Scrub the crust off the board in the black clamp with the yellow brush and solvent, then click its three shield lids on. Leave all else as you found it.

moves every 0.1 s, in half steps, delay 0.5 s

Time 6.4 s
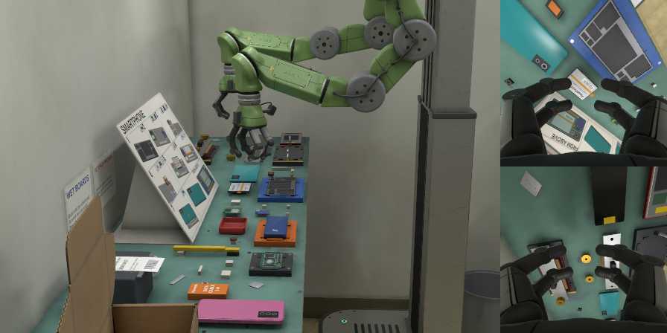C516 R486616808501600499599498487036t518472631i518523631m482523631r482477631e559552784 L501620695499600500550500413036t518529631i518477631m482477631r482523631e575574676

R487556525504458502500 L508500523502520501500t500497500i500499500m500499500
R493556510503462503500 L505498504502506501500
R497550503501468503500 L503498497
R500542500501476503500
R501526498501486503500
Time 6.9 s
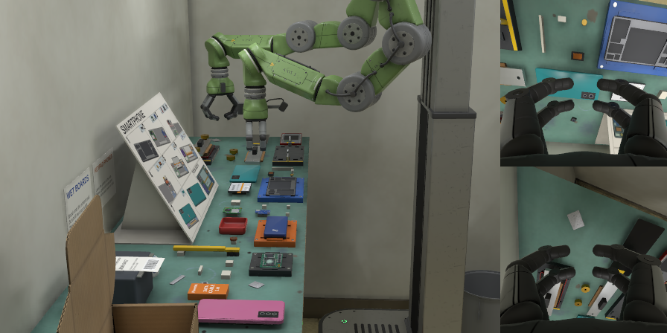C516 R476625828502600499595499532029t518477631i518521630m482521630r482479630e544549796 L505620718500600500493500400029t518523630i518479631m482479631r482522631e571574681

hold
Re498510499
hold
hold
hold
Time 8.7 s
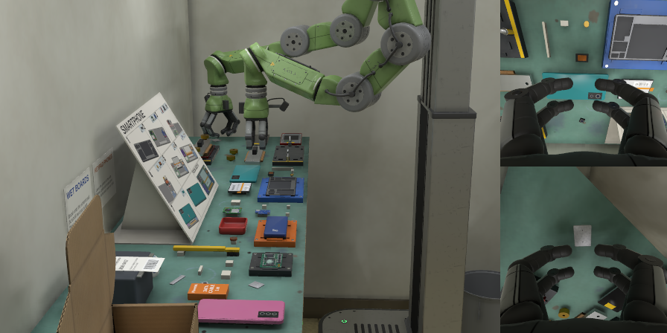C516 R475638831500600500583500556029t518477631i518522630m482522630r482478630e541552798 L505620718500600500490500400028t518522630i518478631m482478631r482522631e571574681

Rt500504500i500495500m500495500r500505500
Rt500498500i500499500m500499500r500501500
Rt500500498i500496498m500497498r500503498
Rt500501498i500494497m500497498r500503498
R503500499t500504499i500494498m500495498r500505498
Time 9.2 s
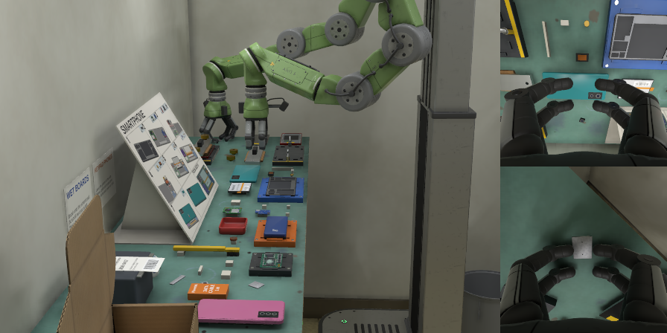C516 R474643832500600500584500555022t518481631i518519630m482519630r482481630e539554799 L505620718500600500490500400028t518522630i518478631m482478631r482522631e571574681

hold
Rt500504499
hold
R503498499
R503488499
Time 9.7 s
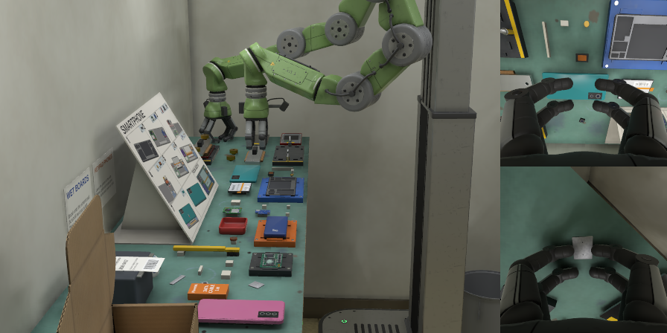C516 R474643832500600500584500555022t518480630i518518630m482514629r482486629e539554799 L505620718500600500490500400028t518522630i518478631m482478631r482522631e571574681

R503474499500502500500
R503452497500510500500
R508434492500522500500
R518420484500532500500
R532418472498538499500
R551438457499540497500
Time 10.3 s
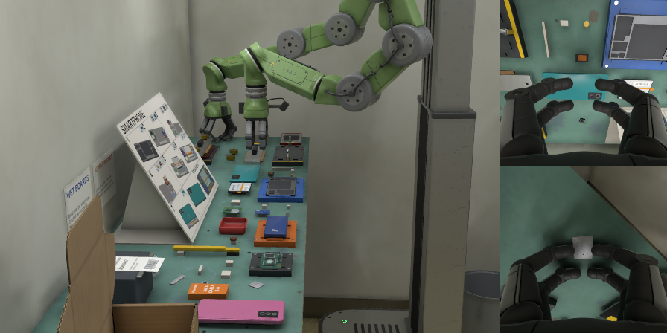C516 R474641832500600500584500555021t518481630i518518631m482512628r482488628e540554799 L505620718500600500490500400028t518522630i518478631m482478631r482522631e571574681

R566464441499538497500
R575486432499534497500
R578496429499532497500
R579500432499532497500
R575502436498532499500
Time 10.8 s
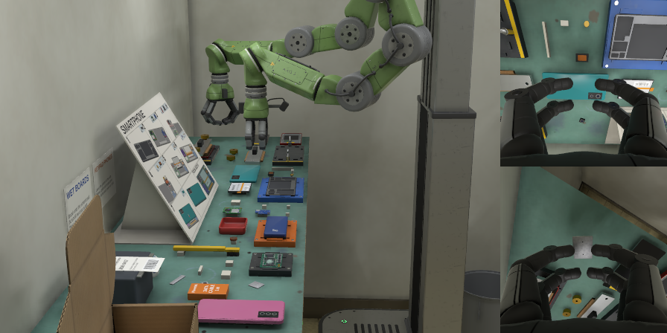C516 R478623828499600500595501532021t518481630i518518631m482512628r482488628e550553793 L505620718500600500490500400028t518522630i518478631m482478631r482522631e571574681

R559502449498526499500
R543502462499516497500
R522500479499508497500
hold
hold
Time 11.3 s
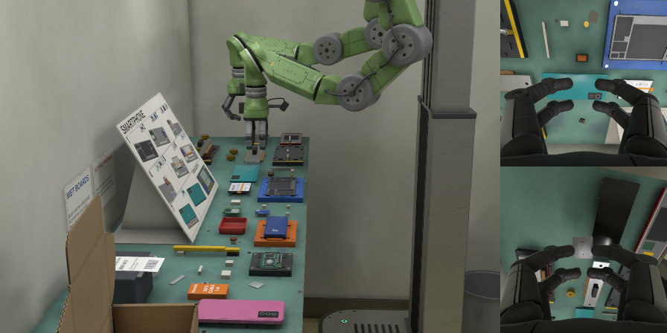C516 R499620811500600500600500500021t518481630i518518631m482512628r482488628e572559781 L505620718500600500490500400028t518522630i518478631m482478631r482522631e571574681

hold
hold
hold
R504500500
hold
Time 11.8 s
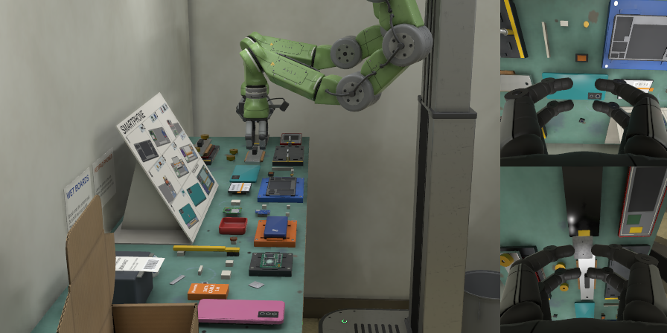C516 R506620805500600500599500490021t518481631i518518631m482512628r482488628e578560778 L505620718500600500490500400028t518522630i518478631m482478631r482522631e571574681

R503500499
hold
hold
B500501500
B500506500
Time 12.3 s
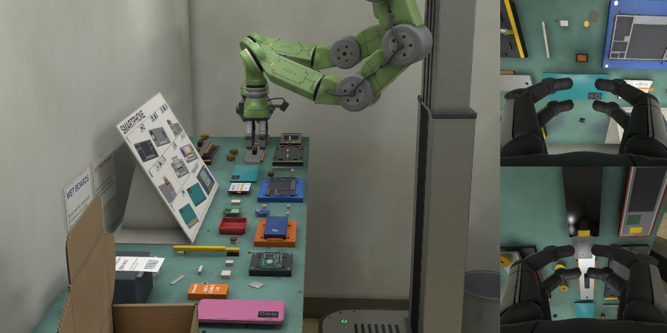C516 R506620805501600499599499490021t518481630i518518631m482512628r482488628e578560778 L505620718500600500490500400028t518522630i518478631m482478631r482522631e571574681

B499513500
B499520500
B498526500
B498533500
B498539500
B498544500
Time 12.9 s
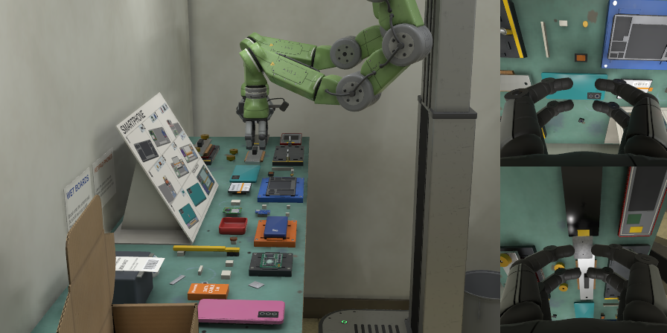C516 R506621803501600499599499490021t518481630i518518631m482512628r482488628e578560775 L505620717500600500490500400028t518522630i518478631m482478631r482522631e571574678

B497549500
B497554500
R502498496 B497558500
B496561500
B496564500
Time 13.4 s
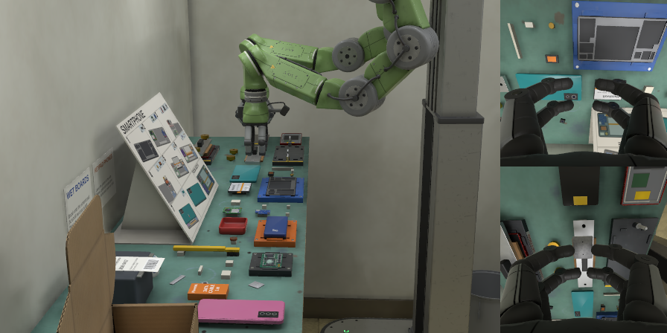C516 R505621784501600499599499490021t518481630i518518631m482512628r482488628e577560757 L505620697500600500490500400028t518522630i518478631m482478631r482522631e570574660

B496567500
B496569500
B496569500
B496570501
B495570501
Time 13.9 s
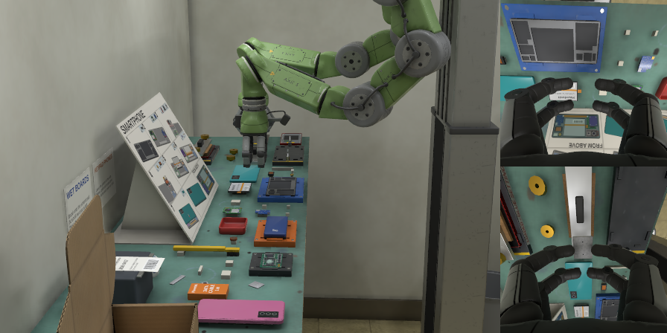C516 R504621752501600499599499490021t518481630i518518631m482512628r482488628e576560725 L503620665500600500490500400028t518522630i518478631m482478631r482522631e569574628

B496569500
B496567500
B496565500
B496562500
B497559500
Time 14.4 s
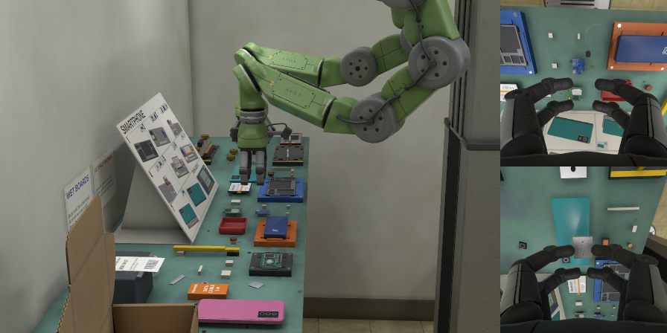C516 R502621714501600499599499490021t518481630i518518631m482512628r482488628e574560687 L502620627500600500490500400028t518522630i518478631m482478631r482522631e567574590

B497555500
B497550500
B498545500
B498540500
B498534500
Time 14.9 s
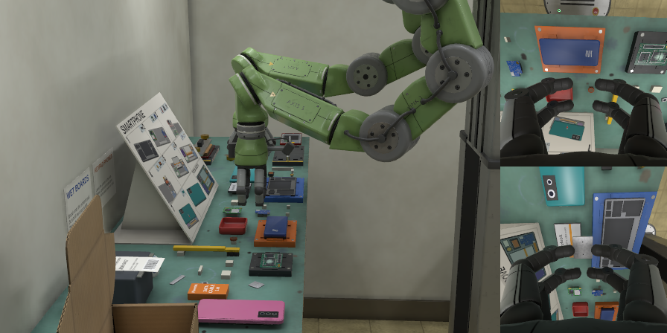C516 R501620682501600500599499490021t518481630i518518631m482512628r482488628e573560659 L500620595500600501490501400028t518522630i518478631m482478631r482522631e566574562

B498528500
B499521500
B499515500
B499508500
hold
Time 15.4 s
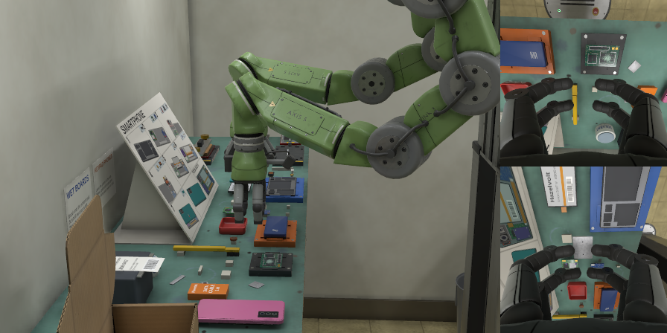C516 R500620657501600500599499490021t518481630i518518631m482512628r482488628e572560632 L499620570500600501490501400028t518522630i518478631m482478631r482522631e565574535

hold
L480506522
L455516539
L434520552
L428524556
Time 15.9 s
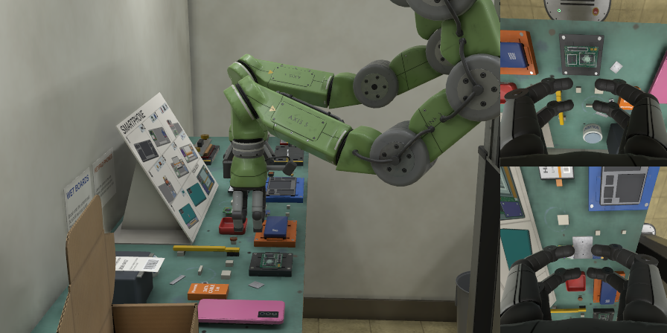C516 R500620648501600500599499490021t518481630i518518631m482512628r482488628e572560622 L499620561500600501490501400028t518522630i518478631m482478631r482522631e565574525

L433526554
L447530547
L467532532
L482532516
L494520504
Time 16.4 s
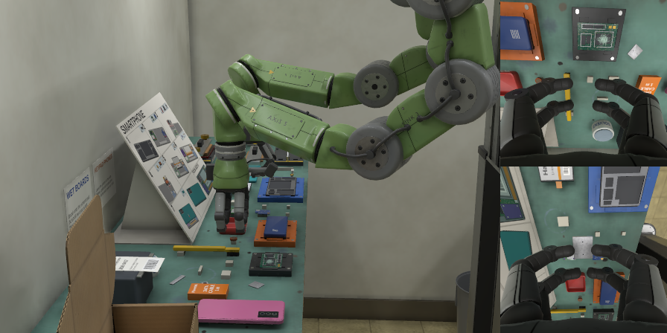C516 R500621649501600499599499490021t518481630i518518631m482512628r482488628e572560622 L488624571501600500490500400028t518522630i518478631m482478631r482522631e556573531

hold
L501498498499500502500
hold
hold
hold
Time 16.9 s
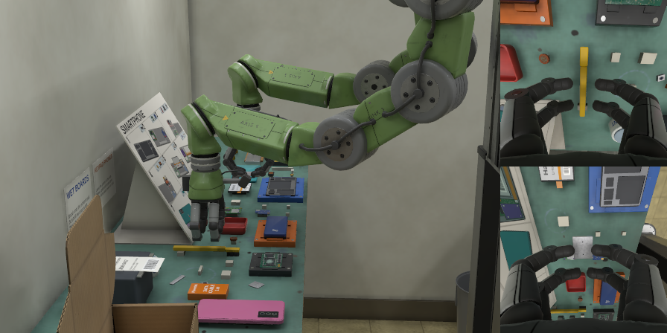C516 R500621649501600499599499490021t518481630i518518631m482512628r482488628e572560622 L477633580501600500490500400028t518522630i518478631m482478631r482522631e543571539

L501518498502500501500t500496500i500505500m500505500r500496500
L501536498t500496498i500507497m500507497r500494497
L501538498t500499500i500502500m500502500r500498500
L500530500t500499500i500503499m500503499r500497499
L501516498t500493497i500511495m500511495r500489495
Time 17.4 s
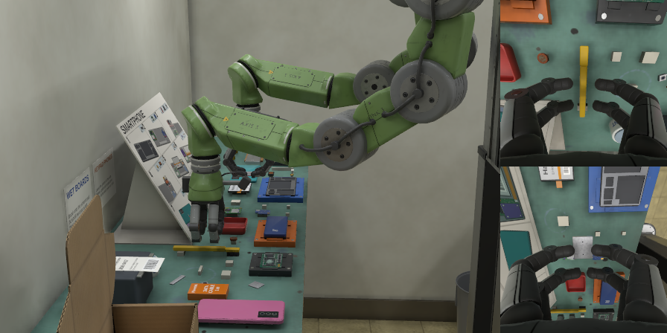C516 R500621649501600499599499490021t518481630i518518631m482512628r482488628e572560622 L477633580500600499490499400028t518522630i518478631m482478631r482522631e543571539

Lt500501500i500500501m500500501r500500501
Lt500495498i500508497m500508497r500492497
Lt500500502i500496503m500497503r500504503
Lt500497502r500503502
Lt500500501i500501501m500502500r500498500
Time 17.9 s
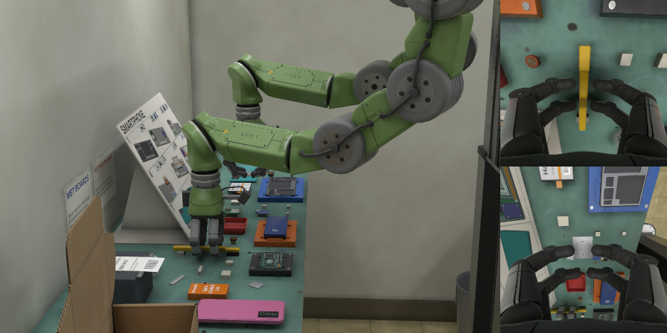C516 R500621649501600499599499490021t518481630i518518631m482512628r482488628e572560622 L477641580500600500490500400016t518517629i518485629m482485629r482515629e543573539

Lt500493496i500513494m500513493r500486493
Lt500487491i500522486m500522486r500478486
Lt500485491i500522486m500522486r500478486
Lt500487492i500520488
Li500519488
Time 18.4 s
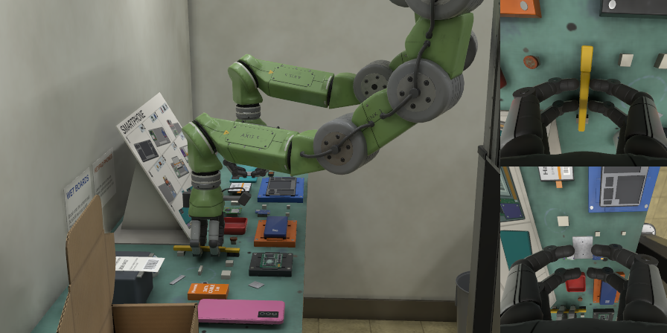C516 R500621649501600499599499490021t518481630i518518631m482512628r482488628e572560622 L477641580500600500490500400013t518514630i518486630m482486630r482515630e543573539

Rt500503499i500493497 Lt500487492
hold
hold
L498472499500516500500
L494446498500536500500
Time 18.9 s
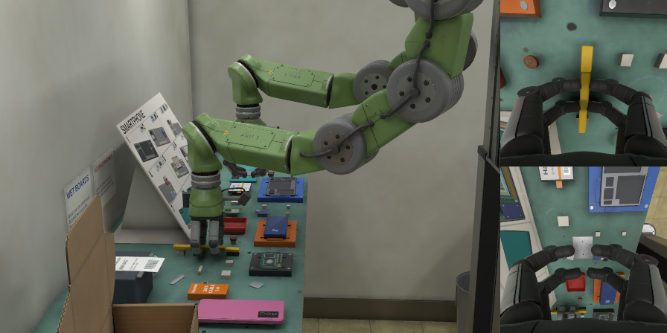C516 R500621649501600499599499490021t518481630i518518631m482512628r482488628e572560622 L477641580500600500490500400006t518512629i518491628m482490628r482511628e543573539

L483440493502558501500
L471448487500574500500
L451462483500582500500
L435478479500584500500
L424492474498586499500
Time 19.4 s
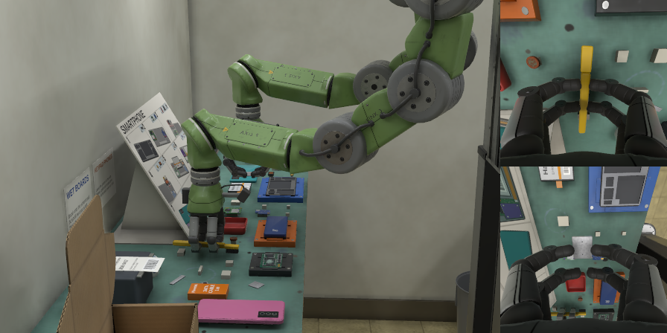C516 R500621649501600499599499490021t518480631i518517630m482512628r482488628e572560622 L476635580500600500477500403006t518512629i518491628m482490628r482511628e542572539

L422496473500586500500
L430500475501582503500
L443506480501576503500
L459514484499562502500
L471522487499546502500
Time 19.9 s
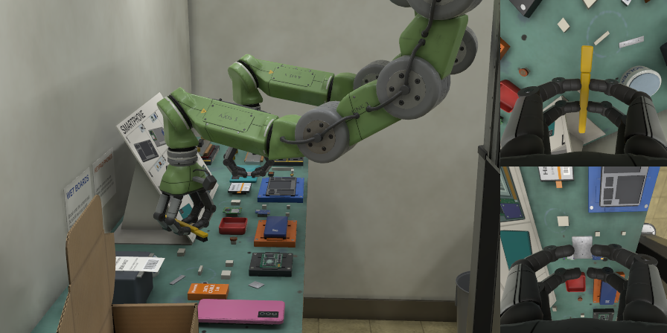C516 R500621649501600499599499490021t518480631i518517630m482512628r482488628e572560622 L462627575501600500417501444006t518512629i518491628m482490628r482511628e531566541

L486526492501524503500
L497524497501508503500
L503514499
hold
hold
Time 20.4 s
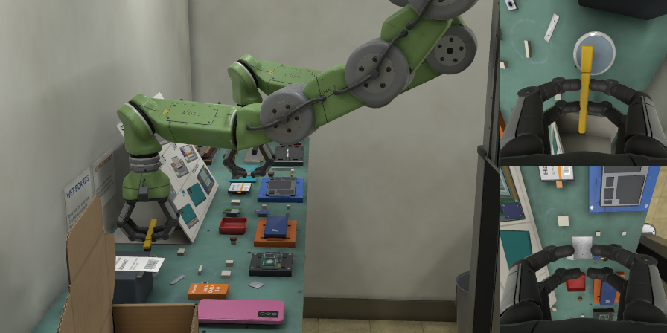C516 R500621649501600499599499490021t518480631i518517630m482512628r482488628e572560622 L447631570501600500400501503006t518512629i518491628m482490628r482511628e518559542

hold
hold
L511482500500494500500
L526464500500488500500
L555464498502484501500
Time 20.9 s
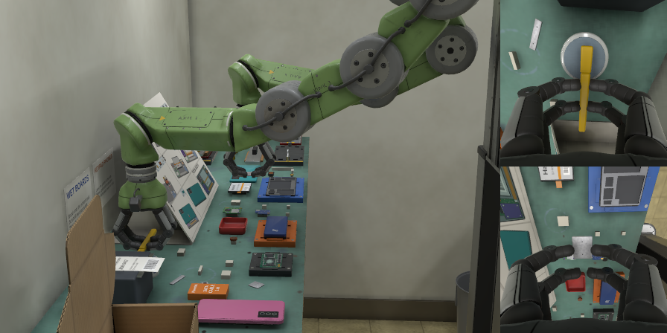C516 R500621649501600499599499490021t518480631i518517630m482512628r482488628e572560622 L446634570500600500400500507005t518512628i518490628m482490628r482511628e517559542

L582476496501480498500
L600488495501476498500e579552479
L604496497500478500500e581550478
L604502497501480498500
L604500497499478497500
Rt500504498i500495498 L604500497499478497500
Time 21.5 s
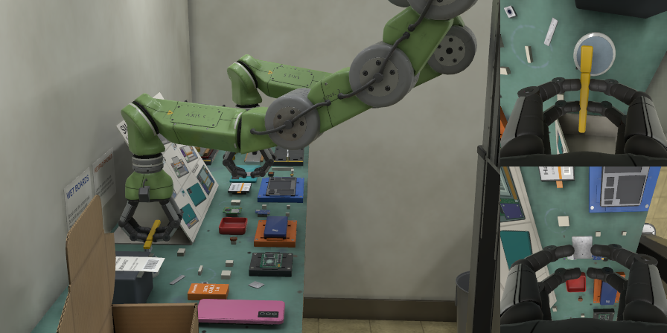C516 R499621649501600499599499490021t518480631i518517630m482512628r482488628e572560622 L454628570500600500400500498005t518512629i518490628m482490628r482511628e528566539

L603504498501480498500
L593514496501480498500
L576524496499480497500
L549534497499482497500
L529542499501486498500
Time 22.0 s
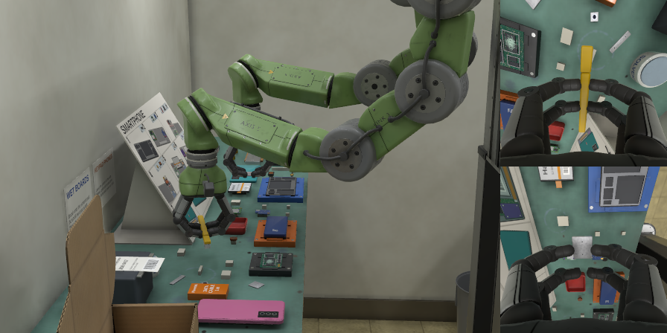C516 R500621649501600499599499490021t518480631i518517630m482512628r482488628e572560622 L481627569499600500403499478005t518512629i518490628m482490628r482511628e551577532

L513538499501492498500
L504526500
L501512498
hold
L503502499
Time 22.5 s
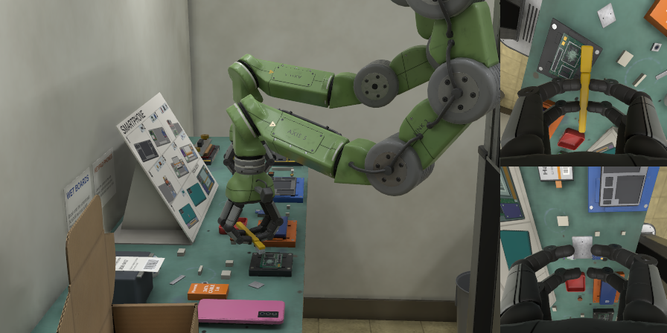C516 R500620649501600499599499490021t518481631i518518631m482512628r482488628e572560622 L500633569500600500408500461005t518512629i518490628m482490628r482511628e565580526

L503502499
L504502495
L509502484
L513502475m500520487r500478485
L506502492
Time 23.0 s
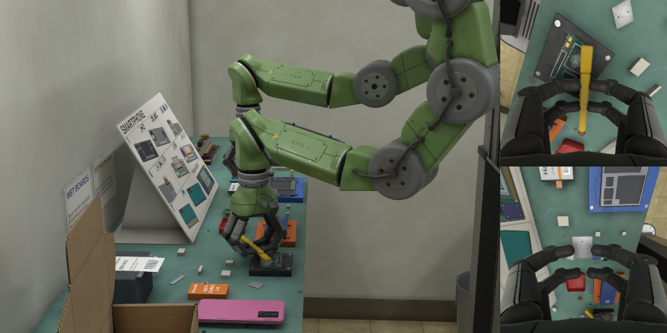C516 R500621649501600499599499490021t518481631i518518631m482512628r482488628e572560622 L501637569500600500409500459005t518512628i518490628m482490628r482511629e565581526

L495502517
L488502532
L488502532
L501500509
L515500480
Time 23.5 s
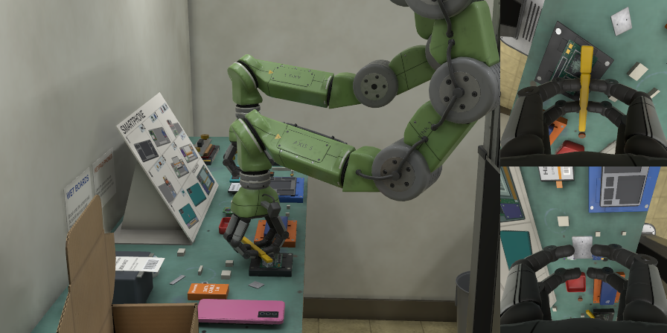C516 R500621649501600499599499490021t518481631i518518631m482512628r482488628e572560622 L502638566500600500409500459005t518512628i518490628m482489628r482511628e567581525

L524500465
L525502467
L514502493
L499502522
L491502537i500519489
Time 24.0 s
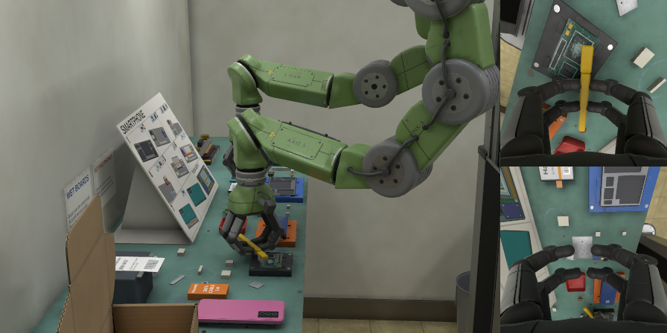C516 R499621649501600499599499490021t518481631i518518631m482512628r482488628e572560622 L500638571500600500409500459005t518512628i518490628m482489628r482511628e564581527

L492502534
L505500509
L517500481
L524502465
L521502466
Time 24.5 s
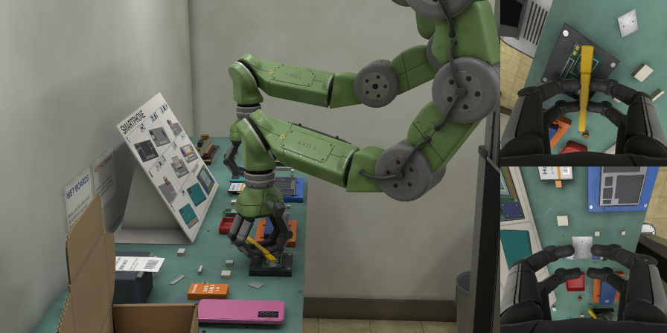C516 R500620648501600500599499490021t518481631i518518631m482512628r482488628e571560622 L503638570500600500409500459005t518512628i518490628m482489629r482511628e565581526

L508502491
L492502518
L486502533
L488502532
L499500506
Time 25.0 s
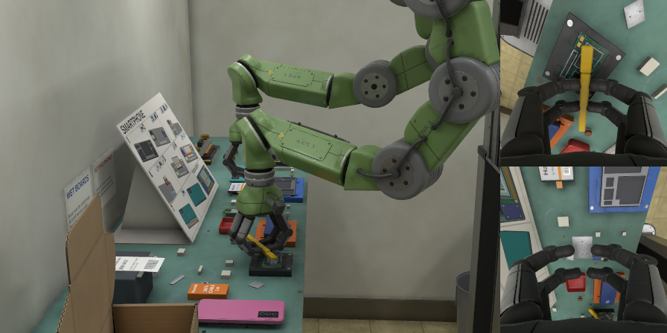C516 R500621649501600499599499490021t518481631i518518631m482512628r482488628e572560622 L505638569500600500409500459005t518512628i518490628m482489629r482511628e569581524

L511500479
L518502462
L518502464
L505502489
L490502518
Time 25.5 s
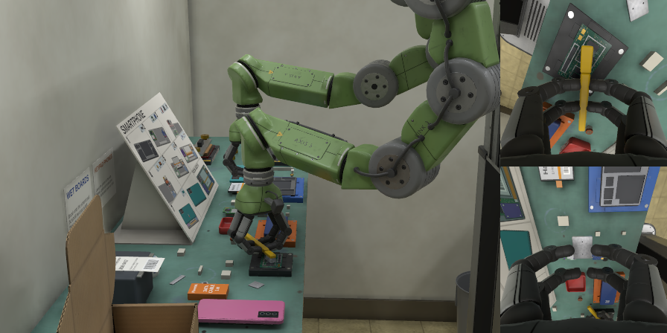C516 R500621649501600499599499490021t518481631i518518631m482512628r482488628e571560622 L503638573500600500409500459005t518512628i518490628m482489629r482511628e565580527

L482502532
L483502530
L494502504
L506500476t500488493i500519489m500521485r500478484
L511500459
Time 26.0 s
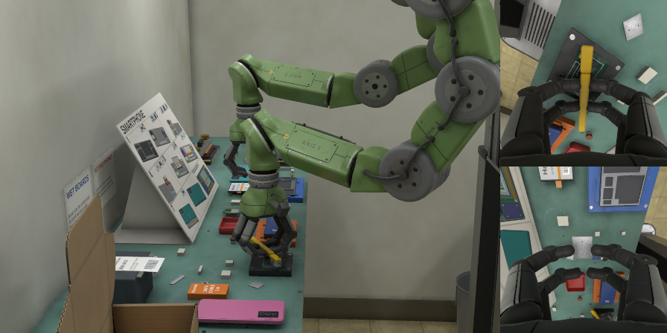C516 R500620648500600499599499490021t518481631i518518631m482512628r482488628e571560622 L505638569500600500409500459005t518512628i518490628m482489629r482511628e567581525

L510502461e521510481
L499502487e502508496
L487502516
L480502531
L483502530
